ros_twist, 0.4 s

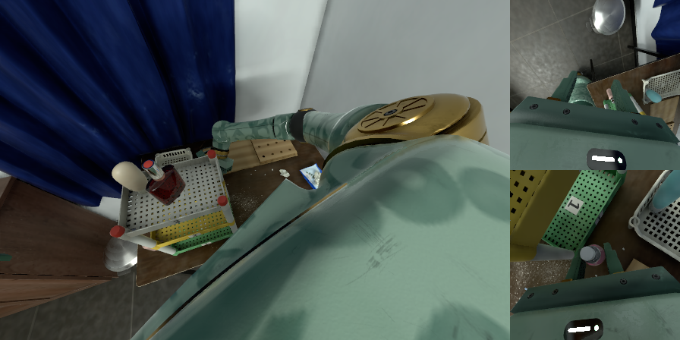R 441 -187 94, -13 56 -82, 97 23 0, 33. L 512 328 278, 8 -4 -100, 48 -87 7, 63. Base. Head -47 57. Camera 86 -52 703, 37 -40 -84, -74 -68 0

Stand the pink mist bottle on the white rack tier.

right_twist: {linear: {x: 0.016, y: -0.010, z: 0.281}, angular: {x: 0.00, y: 0.00, z: 0.00}}
right_gripper: {position: 0.030}
left_twist: {linear: {x: 0.000, y: 0.000, z: 0.000}, angular: {x: 0.00, y: 0.00, z: 0.00}}
left_gripper: {position: 0.063}
cmd_vel: {linear: {x: 0.000, y: 0.000}, angular: {z: 0.000}}
head: {pan: 0.00, tilt: 0.00}
